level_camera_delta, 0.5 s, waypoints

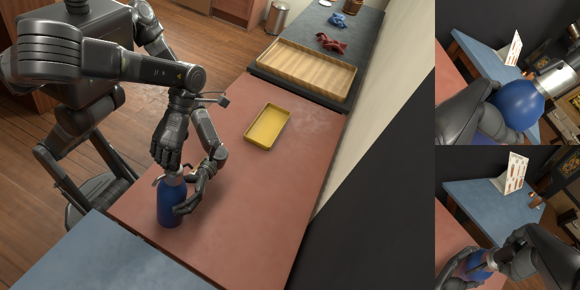R -22 611 503, -1 100 0, -24 0 -97, 24, tips 16 28 124, 21 67 125, 4 65 125, -13 61 121, -28 63 109. L -22 782 503, -93 8 -37, -37 0 93, 85, tips 15 2 125, 21 -98 125, 4 -98 125, -13 -98 122, -28 -95 107. Base. Camera 918, 11 72 68, 99 -15 0

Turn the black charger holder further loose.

R501500501500373499485t499512497i501492498m500497499r500500500l500501500 L499500500500500500485t501456496i500523502m501514499r500507501l500503501 B500500500
